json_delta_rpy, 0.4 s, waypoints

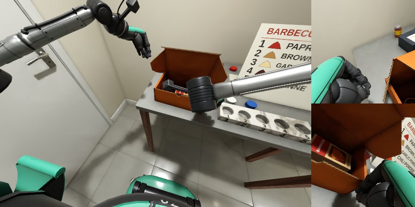R 446 -92 83, 14 -19 -97, 90 -38 20, 0, tips 14 39 124, 21 49 125, 4 49 125, -13 51 122, -27 53 109. L 600 181 197, 3 -35 -93, -99 12 -8, 0, tips 15 -42 124, 22 -51 125, 4 -49 125, -12 -51 121, -28 -53 109. Base. Head 14 41. Camera 143 21 414, 62 18 -76, 24 -97 -4

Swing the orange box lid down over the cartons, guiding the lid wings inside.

{"right": {"position": {"x": 9.6, "y": -45.3, "z": 64.9}, "rotation": {"roll": 6.1, "pitch": -0.3, "yaw": 4.9}, "grip": 0.01, "thumb": {"thumb_x": 0.8, "thumb_y": 3.9, "thumb_z": -1.1}, "index": {"index_x": 0.0, "index_y": 1.8, "index_z": -0.1}, "middle": {"middle_x": 0.0, "middle_y": -0.3, "middle_z": -0.3}, "ring": {"ring_x": 0.0, "ring_y": 0.7, "ring_z": 0.0}, "little": {"little_x": 0.0, "little_y": 0.8, "little_z": 0.0}}, "left": {"position": {"x": -0.2, "y": 0.1, "z": 0.2}, "thumb": {"thumb_x": 0.1, "thumb_y": -2.2, "thumb_z": -1.4}, "index": {"index_x": -0.4, "index_y": 2.4, "index_z": -0.9}, "middle": {"middle_x": 0.0, "middle_y": 0.6, "middle_z": -0.3}, "ring": {"ring_x": 0.0, "ring_y": 0.1, "ring_z": 0.0}, "little": {"little_x": 0.1, "little_y": -0.2, "little_z": 0.0}}, "base": {"forward": 0.0, "left": 0.1, "turn_left": 0.0}, "head": {"pan": -0.1, "tilt": 0.0}}
